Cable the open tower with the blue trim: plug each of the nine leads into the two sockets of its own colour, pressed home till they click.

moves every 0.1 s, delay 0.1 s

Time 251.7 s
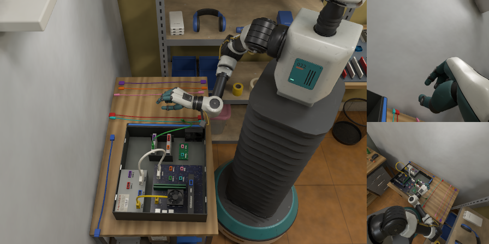C554 R480757464418556512445417508011t515528624i515565625m507543574r490541566l478539560e557730528

R545545516499496487500
R547542516499496487500
R546537516498497487500
R542531515498498488500
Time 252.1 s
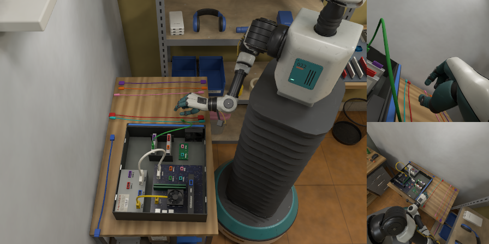C554 R499776472428570507431428505011t515528624i515565625m507543574r490541566l478539560e578727532

R533523512499498490500
R524516508499499493500
R513508503
hold
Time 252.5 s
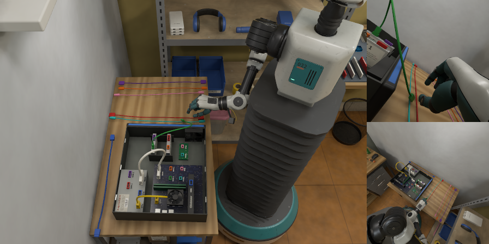C554 R512785477437578504422437506011t515528624i515565625m507543574r490541566l478539560e590722533

hold
hold
hold
R497504499499499500500t500501500
R492511499498498500500t500506499i501495499m500500499r500500499l501500499
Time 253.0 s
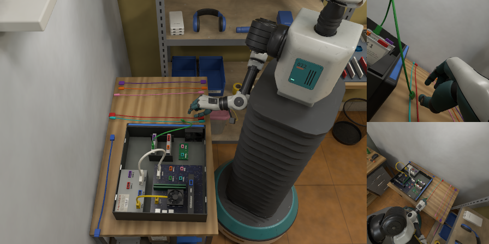C554 R512786477437578504422437506011t515528624i515565625m507543574r490541566l478539560e592722533

R486517499497498501500t500501500i500499500m499500500r500499500l501500500
R483520500497498501500
R484519501498499501500m500500501r500500501
R486516501
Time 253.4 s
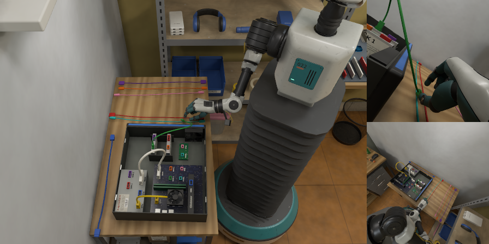C554 R506793477437577499423437506009t515530624i515564625m506543574r490540566l479539559e585725533

R490511499499500500500t500499500
R493508499i500501500
hold
hold
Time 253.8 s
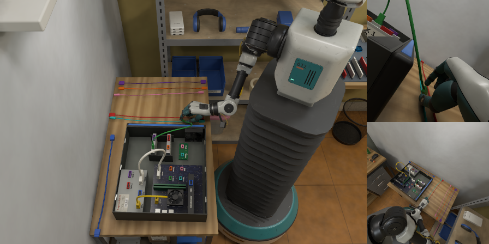C554 R502798477436577498423437507010t515529624i515565625m506543574r490540566l479539560e580728531

R500499499
hold
Rt500504500i500496500
hold
Rt500504500i500496500
Rt500504500i500496500
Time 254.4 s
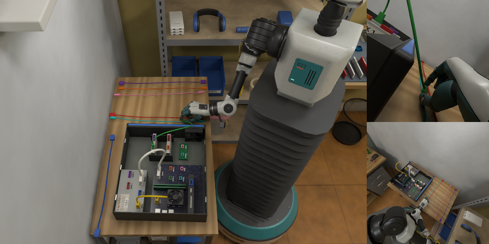C554 R502798477437577498423437507006t515532624i515562625m506543574r490540566l479539560e580728531

Rt500504500i500497500
Rt500503499i500496499m500500499r500500499
Rt501509497i502490496m500500497r500500497l500500498
Rt502515495i503484494
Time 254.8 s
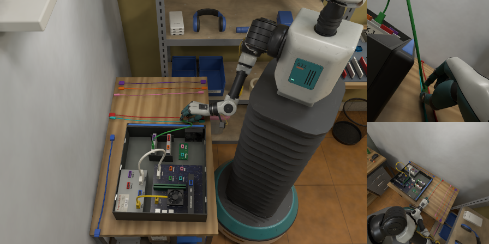C554 R502798477437577498423437507004t515533625i515561626m506543574r490540566l479539560e580728531

Rt502516494m500500497r500500497l500500497
Rt502516494i503485494m500500497r500500497
Rm500500497r500500497l501501498
Rt502515495i502484494m500500497r500500497l501501498
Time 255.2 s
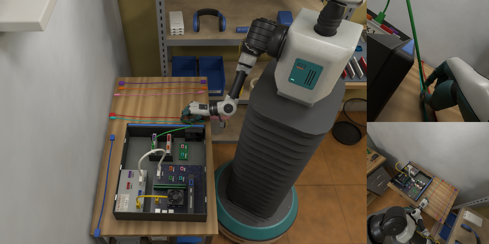C554 R502798477437577498423437507002t515535624i517559625m507544570r490540562l479540556e580728531

Rm500500497r500500497l500501498
hold
Rm500500497r500501497l500500498
R501497499t503517494i502483493m500500497l500501498
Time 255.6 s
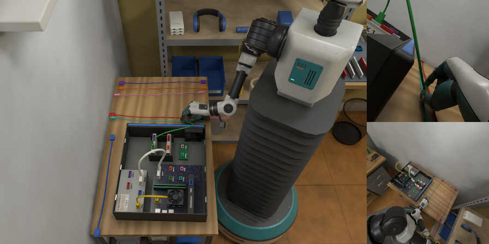C554 R502798477437577498423437507002t515535624i517559625m507544567r490540559l479541554e580728531

R503492498t503518494i502482493
R505485497499500501500i503482493m500501498r500501499l500501498
R499477494496501503500
R488471492493501505500
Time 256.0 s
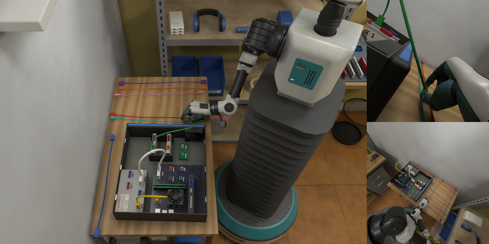C554 R503796477436577497423437507002t515535624i516559625m507544564r490541557l478542552e581727532

R477468489489501506500r499501499
R470468487487502507500
R468467485486502508500
R469467485487502508500
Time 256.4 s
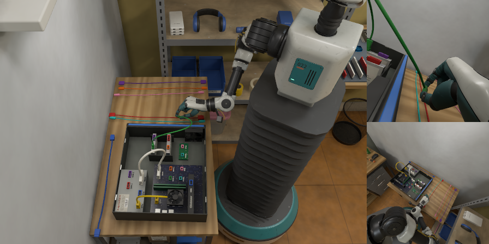C554 R494784473431571488428433518002t515535624i516559625m507545563r490542556l478542551e573725535

R473468485487501507500
R477471487488501506500
R482477489491501505500
R488483492494501504500
